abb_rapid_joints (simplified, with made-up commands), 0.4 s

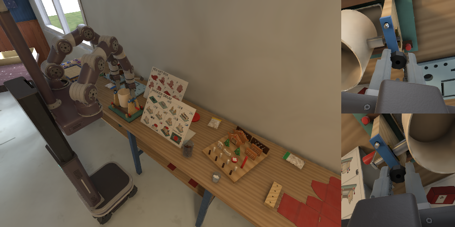R joints -22 49 12 92 0 27 -136, 460 -27 194, 0 0 -100, 38 93 0, 22. L joints -4 40 22 94 0 24 161, 459 162 197, -1 0 -100, 38 93 0, 22. Torso joints 919. Base. Camera -209 -1006 993, 57 49 -65, 66 -76 0
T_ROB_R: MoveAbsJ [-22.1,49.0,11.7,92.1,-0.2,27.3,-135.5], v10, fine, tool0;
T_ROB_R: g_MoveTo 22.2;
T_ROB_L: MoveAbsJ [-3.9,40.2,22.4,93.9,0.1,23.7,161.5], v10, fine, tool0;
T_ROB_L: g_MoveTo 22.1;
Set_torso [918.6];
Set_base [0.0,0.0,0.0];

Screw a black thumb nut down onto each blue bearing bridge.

T_ROB_R: MoveAbsJ [-22.1,49.0,11.7,92.1,-0.3,27.4,-135.5], v10, fine, tool0;
T_ROB_R: g_MoveTo 0.2;
T_ROB_L: MoveAbsJ [-4.0,40.2,22.7,94.1,-0.1,23.0,161.8], v10, fine, tool0;
T_ROB_L: g_MoveTo 0.3;
